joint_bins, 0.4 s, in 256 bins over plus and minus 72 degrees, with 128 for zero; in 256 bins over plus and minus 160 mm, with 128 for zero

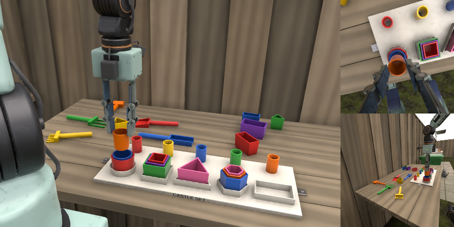R joints -51 17 -56 124 20 48 -18, 400 9 897, 0 1 -100, 0 -100 -1, 39. Torso joints 276. Base. Camera -196 -270 1202, 89 23 -39, 26 -97 1

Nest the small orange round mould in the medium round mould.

128 128 128 129 128 127 128 62 128 128 128 128
